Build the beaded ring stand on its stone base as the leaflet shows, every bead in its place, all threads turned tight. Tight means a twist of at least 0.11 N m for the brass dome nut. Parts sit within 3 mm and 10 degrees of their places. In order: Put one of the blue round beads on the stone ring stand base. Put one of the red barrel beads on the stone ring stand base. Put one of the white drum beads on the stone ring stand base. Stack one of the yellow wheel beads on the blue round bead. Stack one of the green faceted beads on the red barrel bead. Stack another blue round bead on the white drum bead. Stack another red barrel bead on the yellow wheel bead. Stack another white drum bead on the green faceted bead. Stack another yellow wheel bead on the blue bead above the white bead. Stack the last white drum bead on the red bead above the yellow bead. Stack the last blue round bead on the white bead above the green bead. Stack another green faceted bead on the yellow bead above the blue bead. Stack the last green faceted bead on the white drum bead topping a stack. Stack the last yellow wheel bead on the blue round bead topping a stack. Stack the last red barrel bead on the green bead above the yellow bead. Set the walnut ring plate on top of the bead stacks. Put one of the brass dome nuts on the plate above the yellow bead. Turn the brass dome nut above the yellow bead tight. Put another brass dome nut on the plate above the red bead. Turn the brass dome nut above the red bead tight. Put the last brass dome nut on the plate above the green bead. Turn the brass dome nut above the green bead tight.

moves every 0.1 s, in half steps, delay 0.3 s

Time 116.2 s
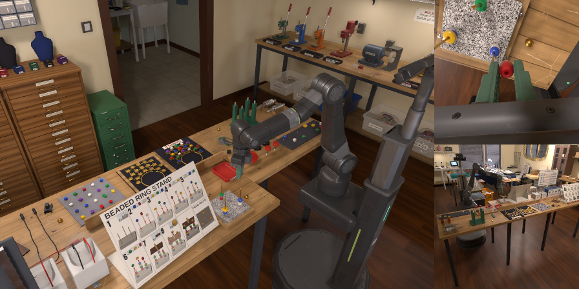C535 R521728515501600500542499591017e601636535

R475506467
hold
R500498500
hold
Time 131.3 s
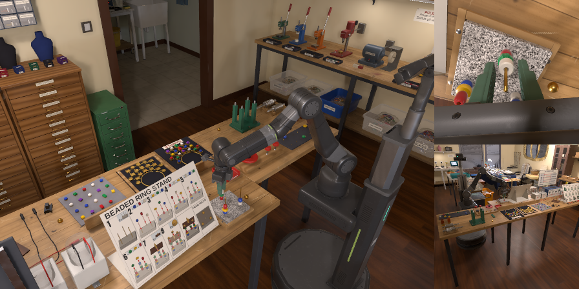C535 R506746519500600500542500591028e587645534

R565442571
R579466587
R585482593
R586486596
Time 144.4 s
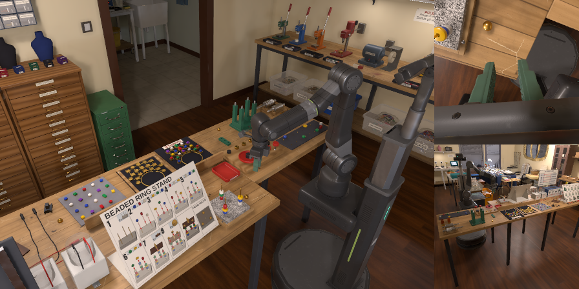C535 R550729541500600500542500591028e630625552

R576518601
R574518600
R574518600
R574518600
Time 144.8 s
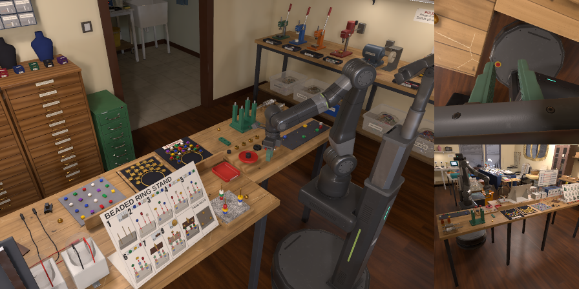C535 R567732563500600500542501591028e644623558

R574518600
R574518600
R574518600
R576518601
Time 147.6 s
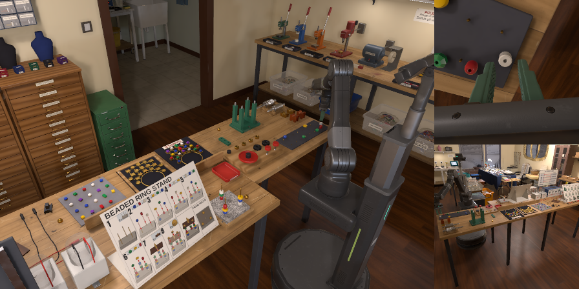C535 R667756699500600500542500591028e649646624

R498498496
R499498494
R498498496
hold
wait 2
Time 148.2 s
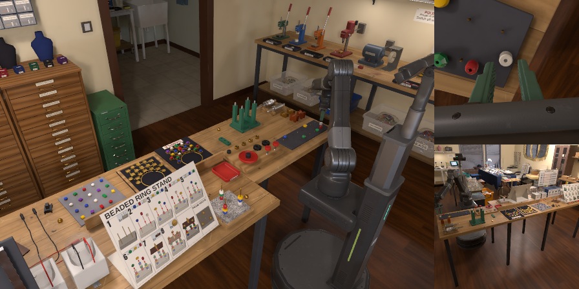C535 R667757698500600500542500591028e649646624

R500514496
R500530496
R500536498
R500530498500500500487
R500518498
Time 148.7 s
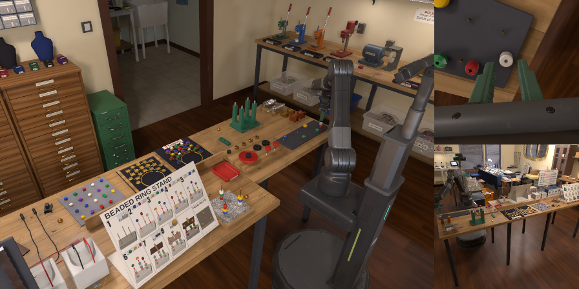C535 R667759698500600500542500591028e649647625

hold
hold
R500492496
R498466496500500500496
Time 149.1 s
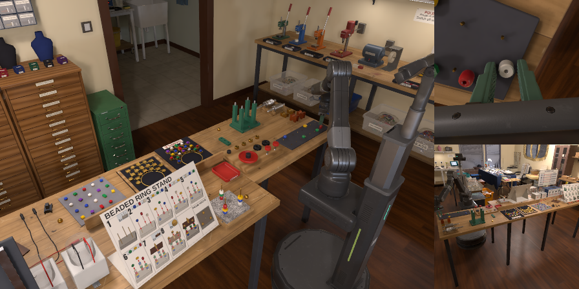C535 R667765698500600500542500591019e649649628

R493442489
R468442458
R442456425
R427468408
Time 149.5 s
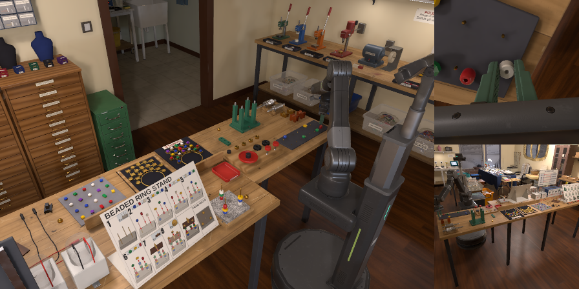C535 R667758697500600500542500591018e648646624

R426478402
R426482402
R424482401
R422482401
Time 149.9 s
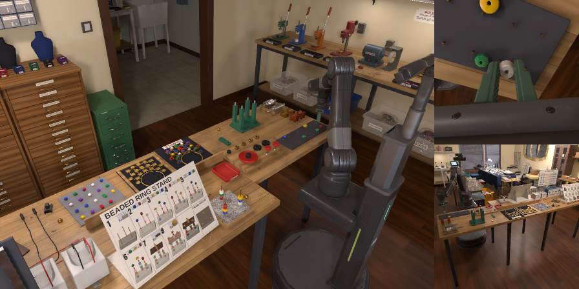C535 R654751682500600500542500591018e642635606

R422482399
R424484401
R424484401
R424482401
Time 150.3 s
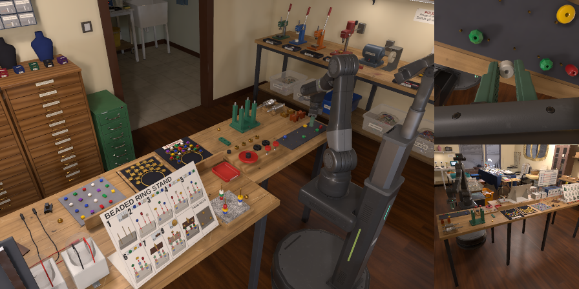C535 R637747660500600500542500591018e638628587

R424482401
R422482403
R422482403
R422484403
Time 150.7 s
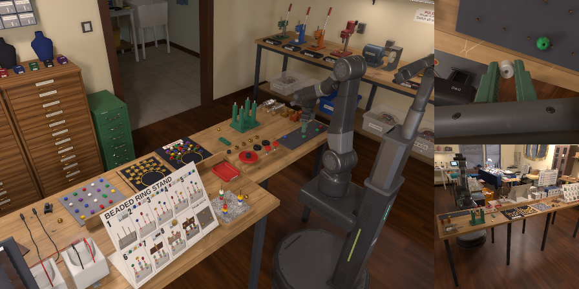C535 R620744638501600501542499591018e640624569

R422484403
R422482403
R422482403
R422482403
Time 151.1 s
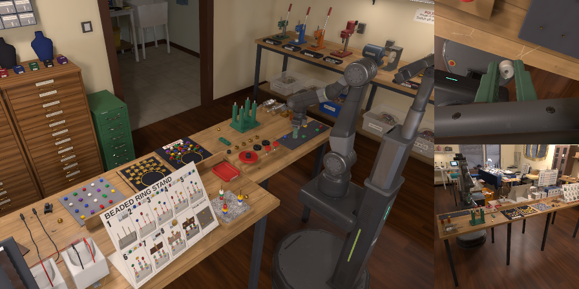C535 R603740616501600501542499591018e647623558

R422482403
R422484403
R420484403
R420482403
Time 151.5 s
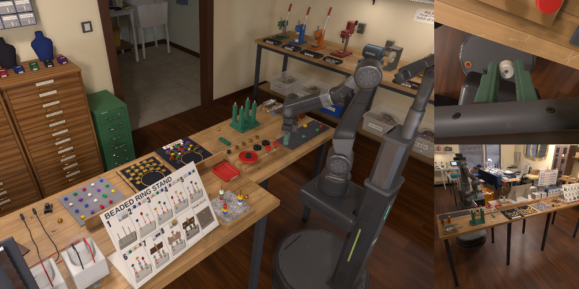C535 R586736595500600501542499591018e651623557

R422482401
R422484401
R420484403
R420482403
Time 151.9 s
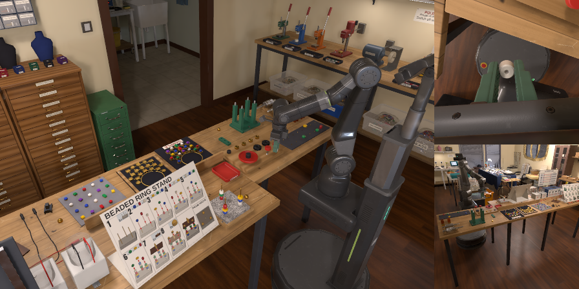C535 R567732570500600501542499591018e644623558

R420482403
R420482403
R422484401
R422490401
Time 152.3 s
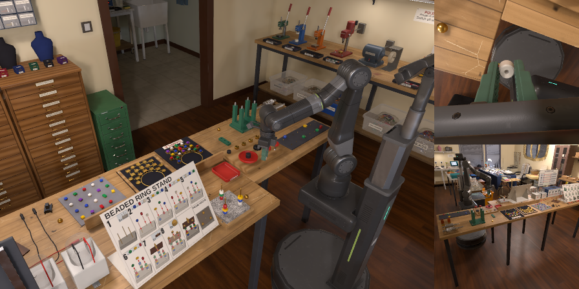C535 R552729551500600501542499591018e631625554

R420496403
R418502405
R418510405
R419516407
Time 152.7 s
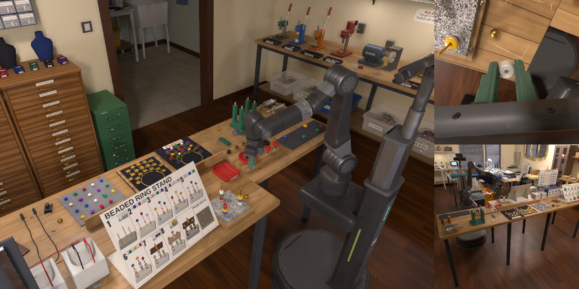C535 R535726530500600501542499591018e615629544

R423518409
R434518425
R450514444
R473506471
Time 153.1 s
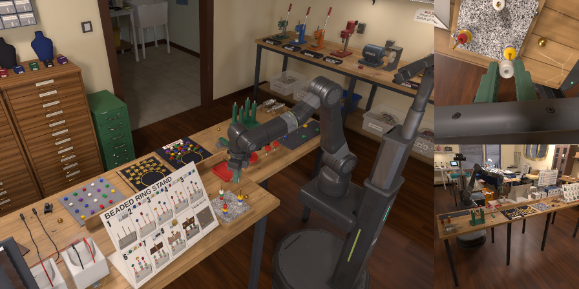C535 R517729508500600501542499591018e598638532

R493500491
hold
hold
hold
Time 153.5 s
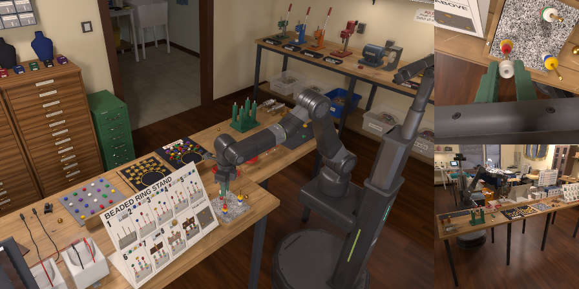C535 R508731498500600500542500591018e592643527

hold
R502500504
hold
R502498504
R502498502
hold
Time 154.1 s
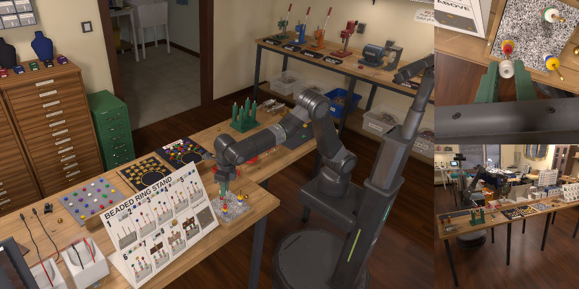C535 R508731498500600500542500591018e592643527

hold
R506512501
R508524499
R506524499
R504520500
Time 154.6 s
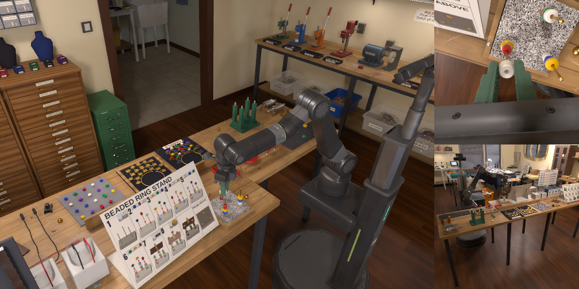C535 R509732498500600500542500591018e592643527

R502528502
R500542502
R502544502
R502536502
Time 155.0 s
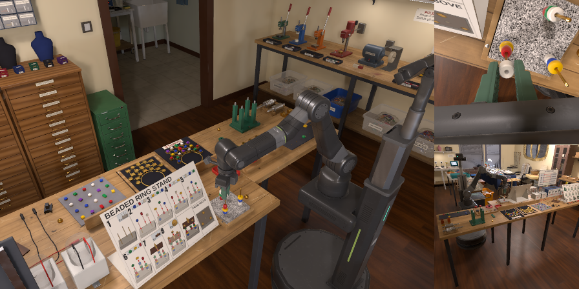C535 R509738498500600500542500591018e591645526

R502520502
hold
hold
hold
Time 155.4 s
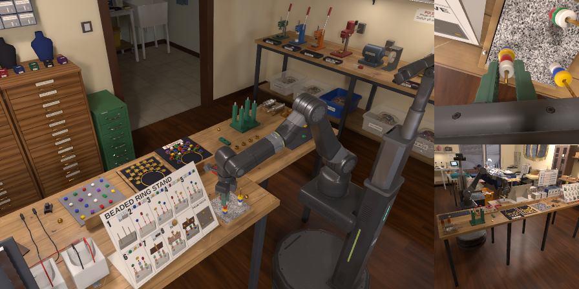C535 R509747498500600500542500591018e588647525

hold
R502498500500500500510
R502498500500500500509
hold
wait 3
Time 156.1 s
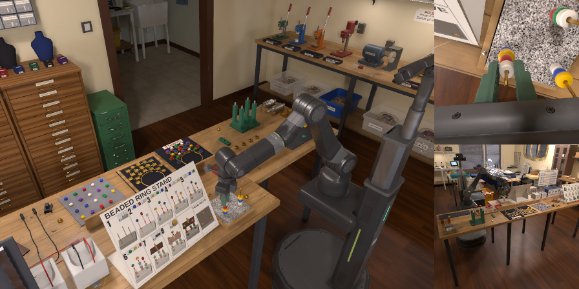C535 R510746498500600500542500591028e589647525

R500482502
R500450502
R512432523
R530434559
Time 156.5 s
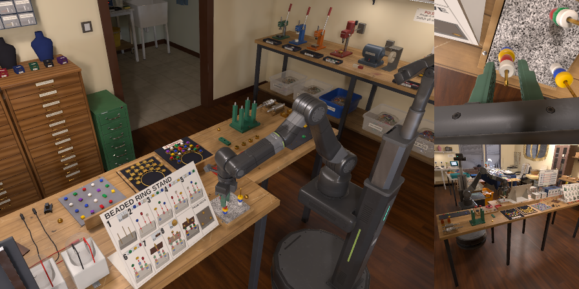C535 R509744498500600500542500591027e589646525

R543446591
R551464608
R554476614
R556478615
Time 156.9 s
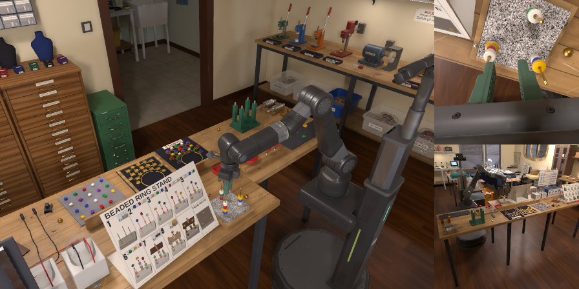C535 R515731510500600500542500591027e598638534

R556478615
R554478616
R554478618
R556480617
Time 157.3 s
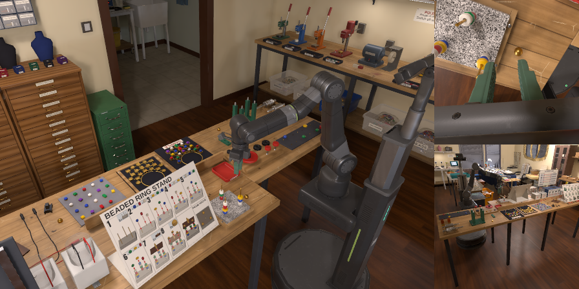C535 R527726535500600499542501591027e611630546

R556480617
R554478616
R556486617
R560498615
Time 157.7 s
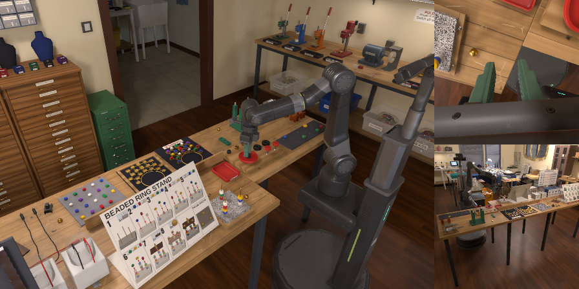C535 R539722561500600499542501591027e624626555

R565512611
R569528606
R570540602
R570548600
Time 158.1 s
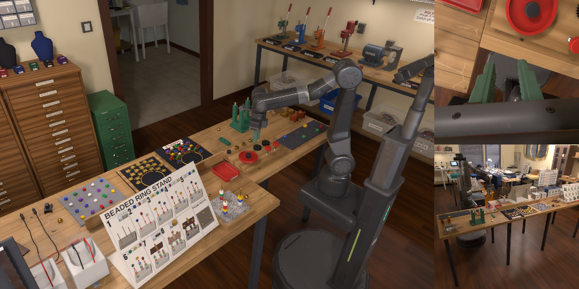C535 R554722589500600499542501591027e632624560

R570550600
R570550598
R570550598
R572550598
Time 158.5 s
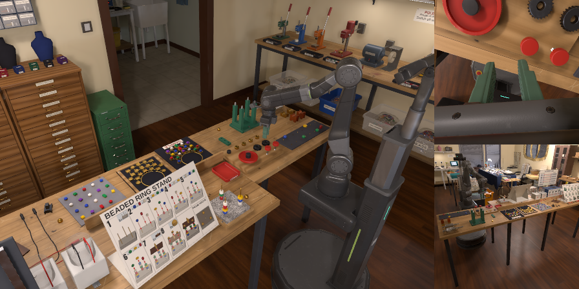C535 R567731608500600499542501591027e633624564

R572550598
R570552598
R570552598
R570550598
